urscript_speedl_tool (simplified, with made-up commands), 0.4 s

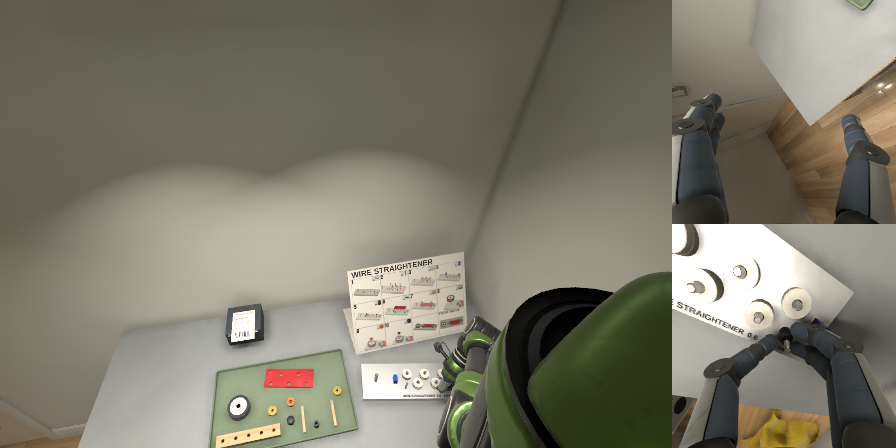R 346 993 435, 5 100 4, 82 -7 57, 12, tips 0 -15 145, 12 16 147, -12 13 147. L -428 734 90, -48 67 56, 44 74 -51, 126, tips 0 75 145, 12 -74 147, -12 -74 147. Base. Camera 1838, 0 63 77, 100 0 0

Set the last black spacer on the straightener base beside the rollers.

right: speedl(in_tool([0.060, -0.094, -0.098, -0.07, 0.04, -0.05]), a=5)
right: rq_move(211)
right: set_thumb([0.000, -0.010, 0.000])
right: set_index([0.000, 0.004, -0.002])
right: set_middle([0.000, 0.012, 0.000])
left: speedl(in_tool([0.000, 0.000, 0.000, 0.00, 0.00, 0.00]), a=5)
left: rq_move(0)
left: set_thumb([0.000, 0.000, 0.000])
left: set_index([0.000, 0.000, 0.000])
left: set_middle([0.000, 0.000, 0.000])
set_base([0.000, 0.000, 0.000])
